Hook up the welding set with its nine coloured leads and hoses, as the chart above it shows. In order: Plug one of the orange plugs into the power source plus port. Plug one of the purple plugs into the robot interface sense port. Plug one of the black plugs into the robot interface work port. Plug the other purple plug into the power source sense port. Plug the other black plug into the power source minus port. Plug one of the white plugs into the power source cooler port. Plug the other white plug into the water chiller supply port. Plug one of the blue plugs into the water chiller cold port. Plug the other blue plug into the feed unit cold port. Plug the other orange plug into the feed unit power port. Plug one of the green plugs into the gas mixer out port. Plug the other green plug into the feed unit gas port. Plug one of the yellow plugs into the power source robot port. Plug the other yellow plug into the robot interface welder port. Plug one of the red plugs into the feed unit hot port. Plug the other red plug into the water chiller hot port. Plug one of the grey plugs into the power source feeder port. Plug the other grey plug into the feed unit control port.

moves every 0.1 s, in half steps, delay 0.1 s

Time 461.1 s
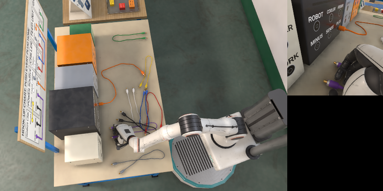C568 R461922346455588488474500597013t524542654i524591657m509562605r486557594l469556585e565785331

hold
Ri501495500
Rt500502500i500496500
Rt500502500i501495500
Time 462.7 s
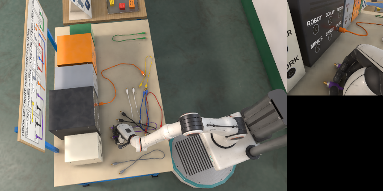C568 R461919346451586486473500596000t524550654i526580657m509562597r486557587l470557578e566783332

R502462500m500500496r500501496l500501497
R502462500m500501496r499501496l500501497
R502474500
R502492500m500502498r499502498l500501498
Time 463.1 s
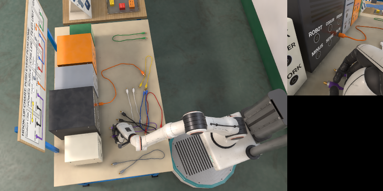C568 R461912346451586486473500596000t524550654i526580657m509562592r486558582l470558574e569778333

hold
hold
R505474495500502500500t501507496i501493496m500500499r500502499
R509450484500504500500t501508496
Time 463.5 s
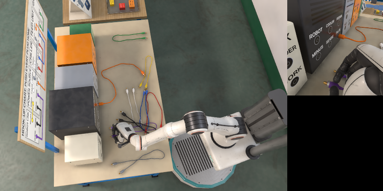C568 R461911346451586486473500596001t524550654i526580657m509564590r485560580l469560572e570778333

R521436455500508498500t501509496i502491496
R531444429501510496500t501511495i502490495
R530474408501512494500t502513494i503488493
R521514404501514494500t502515493i503486492
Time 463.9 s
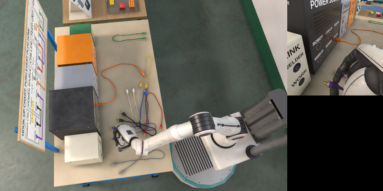C568 R465900337451586488478500598001t524550654i526580657m509564589r486561579l469560572e577771328

R499544414501512494500t503517492i503484491
R477552432501508496500t502518490i502482489
R463542458
R463526478t502520490i500480488
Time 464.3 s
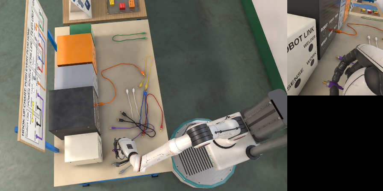C568 R465907320453588494487500599000t525550654i529580657m509564589r486561579l469560572e572780317

R479508494i499480488
hold
hold
R502498500t503516492i501484491
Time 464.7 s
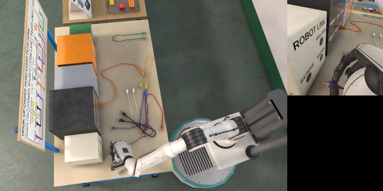C568 R459911317453588494487500599000t524550655i528580658m509564589r486561579l469560572e568786315

Rt503512494i500488493m500501498r500501498l500501499
R494498499501502496500t502509496i499490495m500501499
R484496499502506490500r500500499
R476496495503508484500t502511495i501490494m500500501l501499501
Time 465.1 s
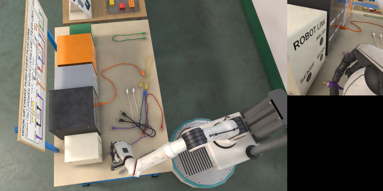C568 R459911316454589494487500599001t524550655i527579657m509565587r486562578l468560571e568786315

R474496495504510482500t503511495r499500501
R474496495503508486500t503513493i502488493
R474498495t504515492i503486492
R478500498t503517491i503484491
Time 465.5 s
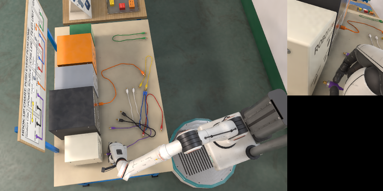C568 R454910316463593498493499600001t524550655i526579657m509565588r486561579l469560572e564794314

R480498498t504519491i504483490
R488498500t503515493i503486493r500500499
Rt502510495i501490495m500500499r500501499l500500499
R498496498t502511494i497488492r500500499
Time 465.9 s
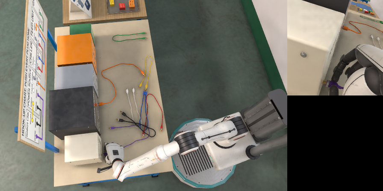C568 R450911316465594499494499600000t525551655i531580658m509565588r485561579l469560572e561799314

Rt503513493i500486492m500499500
Rt503510495i501491495m500500501l501500500
hold
Rt503512494i502489494l501500501
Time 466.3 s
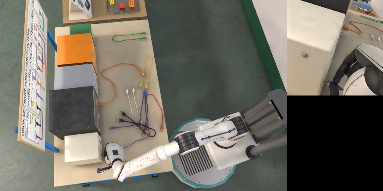C568 R449910315465593499494499600001t524550655i526579657m509564588r486561578l468560571e562798313

R501498504t503514493i502487493r500500501
Rt504516492i503486492
Rt504518491i503484491
Rt504520489i504482489
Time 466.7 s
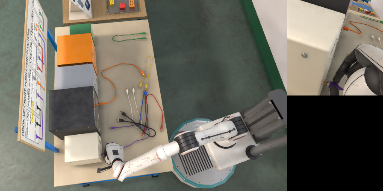C568 R449910315464593499494499600001t524550655i526579657m509564589r486561579l468560572e562798313

Rt504521489i504481489
R500498502
R498498502
R494496501
R492496500
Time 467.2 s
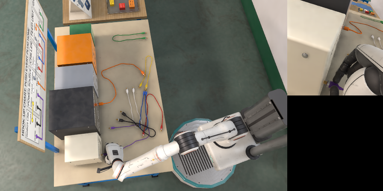C568 R449910315465593499494499600000t524550655i526579658m509564589r486561579l468560572e561799313

R490496498
R488496498
R486494497
R486494499
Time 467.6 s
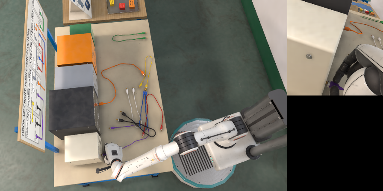C568 R448910315465594499494499600000t523550655i526579658m509564589r486561579l468560572e561800313

R484494499
R488496498
hold
hold
R494496499t503511495i502490494
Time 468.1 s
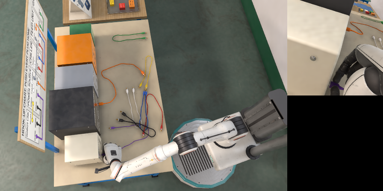C568 R446910315465594499494499600000t523551654i526579658m509564589r486561579l468560572e560802313

R498496500t500499500i500499500
Ri500501500
Rt500498500i500502500
R502498498t500497500i500502500
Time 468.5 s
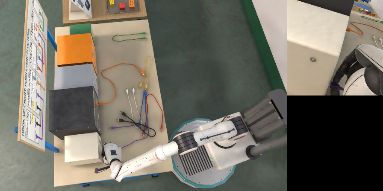C568 R446910315464593499494499600002t522550654i526581658m509564589r486561579l468560572e560801313

R506496501t500497500i499503500
R508488502t501492500i499511499m500498506r500497504l501498504
R510482502i499511499m500497510r500496505
R519478506498496508500t501496500i499507499m500498512r500497510l501497508
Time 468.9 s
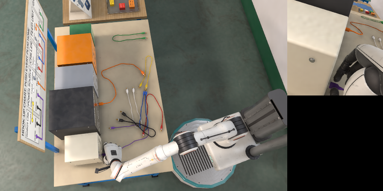C568 R447909315464593499494499600010t523544654i525588657m509563592r486559582l469558574e561800313

R531482510497492514500t501500500i500501500m499500509l500499505
R536482511497490516500m499500506r500499505l500500505
R537482509497490516500i500499500m500500503r500500503l501500502
R537482507m500500503r500500503l501500502
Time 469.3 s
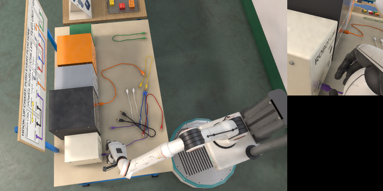C568 R453905316456589495488500599013t524542654i525592657m508562603r486557590l469557581e566789315

R533482507r500500503l501500502
R522488504500500500500l500500502
Rl500499502
hold
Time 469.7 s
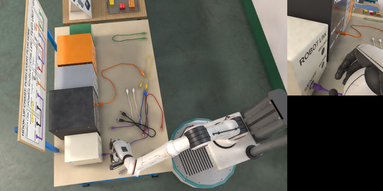C568 R458902317453588493486500599013t524542654i524592657m509562605r486557593l469556584e571781316

Rl501499501
R504494503
R522484514498502500500
R541474531496506499500t500497500i500502499
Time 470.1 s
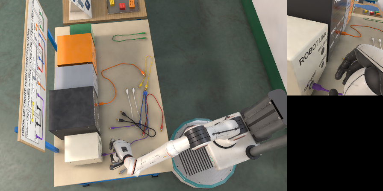C568 R459902317453588493486500599013t524542654i524592657m509562605r486557594l470555585e571781316

R551470561494512499500t499491500i499508499
R554476588492516498500t498486507i498512506
R550486606490518498500t495485515i497516518
R543494613490518498500t498485520i498515520
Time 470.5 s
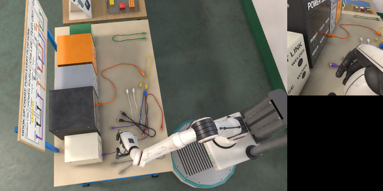C568 R470896331453588493495506600029t523532659i523602661m509562606r486557594l470555585e578772323

R536502615492518498500t502487514i500510512
R530510614492518500500t502492507i500508505
R522522604492518500500
R512532592494516501500t501498501
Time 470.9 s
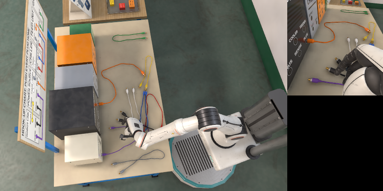C568 R477898356451587492508513599052t523516676i521618678m509562606r486557594l470555585e581766334

R500538563498510500500t501497500
R493538535t499498500
R495524513
hold
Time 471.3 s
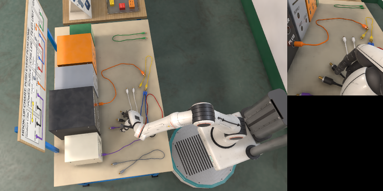C568 R477906368451587493514516598055t522514677i521619678m509562606r486557594l470555585e577770340

hold
hold
hold
R500498498
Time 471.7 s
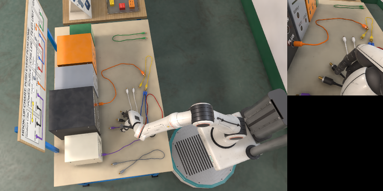C568 R477906368451587494514515598055t522514677i521619678m509562606r486557594l470555585e576770340

hold
hold
hold
R487504504494506501500
R476512507490510500500
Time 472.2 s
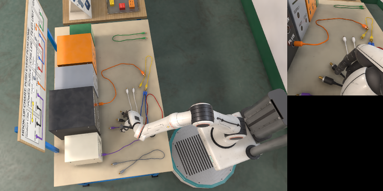C568 R477906367451587494514515598055t522514677i521619678m509562606r486557594l470555585e576771340

R480524508492506500500
R491528504
R499524504
R502512509
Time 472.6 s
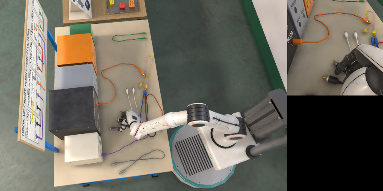C568 R472911369451587491519520596055t522514677i521619678m509562606r486557594l470555585e572775341

R507504518
R507500526
R507498528
R507500528t500503500i500499500
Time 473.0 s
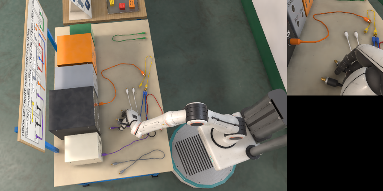C568 R473913372450586491518520596055t522514677i521619679m509562606r486557594l470555585e571776343

R503502517506500499500t500505500i500496500
R497506504515498497500t500506499i500494499
R493508495519496498500t500508493i500489490
R493510495519498498500t500511484i501488483
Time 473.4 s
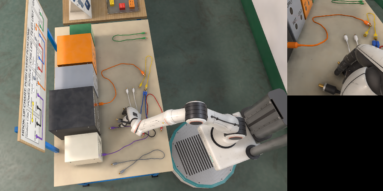C568 R473914376452587495518515597049t522518677i521616678m509562606r486557594l470555585e570777344

R495510497519498498500t500508484i502489480
R493508495516498499500t500502492i502491487
R496510497510498500500t501504492i501497495
R500512498t502510494i500497499
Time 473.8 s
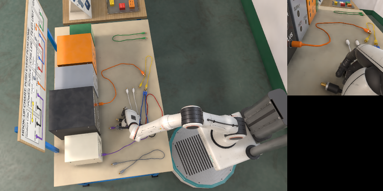C568 R471917376454588506516502599030t522529660i523600657m509562606r486557594l470555585e566782340

R502512500t502508494i501495500
R502512500t499499502i500498500
Rt500503500i501493498m500500497r500501497l500501497
R502502500t500499499i500498500m501500500r500501500l501500500
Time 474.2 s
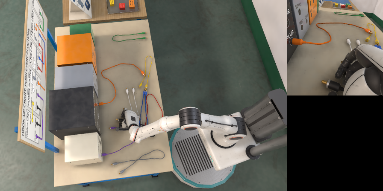C568 R471920376454588507515500599021t524536655i524595656m509562606r486557594l470555585e564784339

Rt501501498m500500501r500500501l500500501
Rt501502499m500500502
Rt501507498i501495498m500500498r500500499l500500499
Rt500502500i500501500m500501500r499500500l501500500
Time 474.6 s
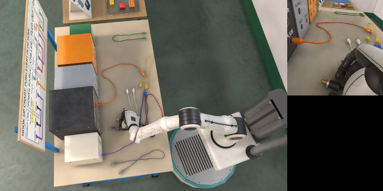C568 R471920376454588507516500599020t524536655i524593656m509562605r486557594l470555585e564785339

Rt500501500i500501500m500500501r499500500
R502502500t500499501i499503501r500500501l500500501
R504506501500502500500
R504508501
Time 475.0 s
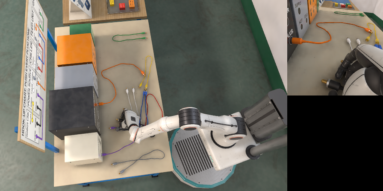C568 R471920376454588507516500599016t524540654i524593656m509562606r485557594l470556585e564785339

R502508498
R502498500
R502496500
hold
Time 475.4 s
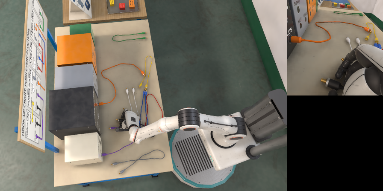C568 R472921376454589508516500599016t524540654i524594656m509561606r486557594l470556585e564786339

hold
hold
hold
R502498500501498504500t500504500i500498500
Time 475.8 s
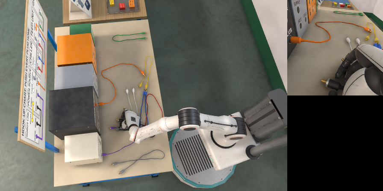C568 R472921376454588507516500599016t524540654i524594656m509561606r486557594l470556585e564785339

R502498500502498509500t500506500i500495500
hold
Ri500495500
Ri500496500
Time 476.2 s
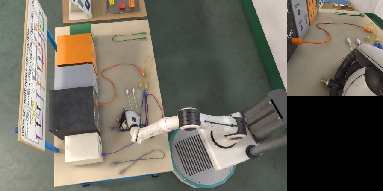C568 R471921376451587508516500599009t524546654i525590656m509561606r486557594l470556585e564785339

Ri501495500
Rt500502500i501495500
Rt500503500i501495500
Rt500502499i500497499m500500499l501500499
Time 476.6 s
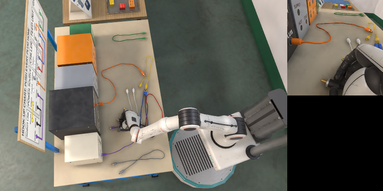C568 R471921376451587508516500599006t524546655i526585657m509561606r486557594l470556585e564785339

Rt501509496i501491495m500500496r500501496l501500497
Rt502515493i503485492m500499495r500500496l501500496
R502496500t502517493i503484492m500500495r500500496
R502490500m500500495r500500496l501501496
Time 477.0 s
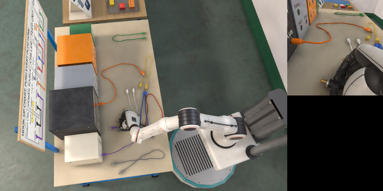C568 R471921376451587508516500599003t524548654i526583656m509561602r486557591l470556582e564785339

R502482500m500500495r500500496
R502472500m500500496r500501496l501501497
R502464498m500500496r500501496l500501497
R500460498m500500496r500501496l500501497
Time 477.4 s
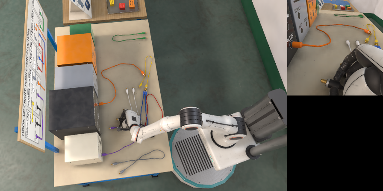C568 R472917376451587508516500599002t524548655i526583656m509561596r486557586l470557578e565783339

R500468500m500500496r499501496l500501497
Rm500501497r499501496l500501497
R502494500
R502498500m500502498r500502498l500501498
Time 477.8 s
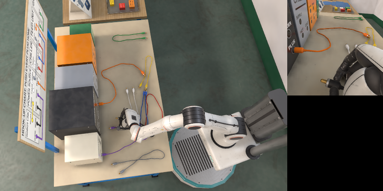C568 R471912376451587508516500599003t524548655i526583656m509562591r486558581l469558574e568779339

hold
R502492498
R502472492500496500500m500501499r499502499
R502448480500494500500
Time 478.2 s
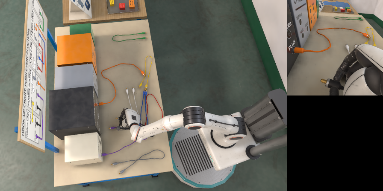C568 R471911375451587508515500599004t524548655i526583656m509564590r486560580l469559572e568779339

R505432456498488498500
R504432429498482498500
R500458410500480498500
R494488399500478498500
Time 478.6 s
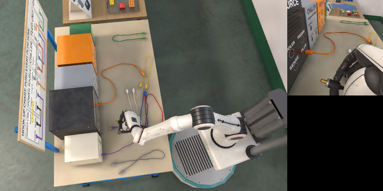C568 R472897364451587502505500600004t524548655i526583656m509564589r485561579l469559572e576770336

R487524404501478496500
R479546412498480498500
R467558428498486500500
R460554447500490500500
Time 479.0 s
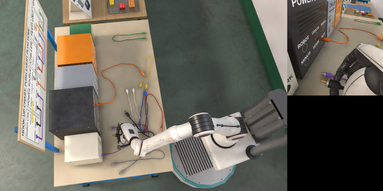C568 R467904343453588496490500600004t524548655i526583656m509564589r485561579l469559572e575773329

R458542465
R463524482
R479508494498498502500
hold
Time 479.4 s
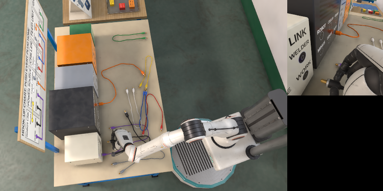C568 R458912336453588495487499599004t524548654i526583656m509564589r485561579l469559572e567783324

hold
hold
hold
hold
R502498502
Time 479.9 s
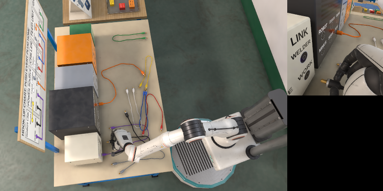C568 R458912336453588494486500599004t524548654i526583656m509564589r485561579l469559572e567783325

hold
hold
R498498502
R478494498501502494500
R460492494502504488500
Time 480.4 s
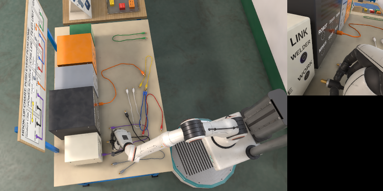C568 R458912337453588494486500599004t524548654i526583656m509564589r485561579l469559572e567784325

R460494494502504490500
R470498496
R478498498
R484498497
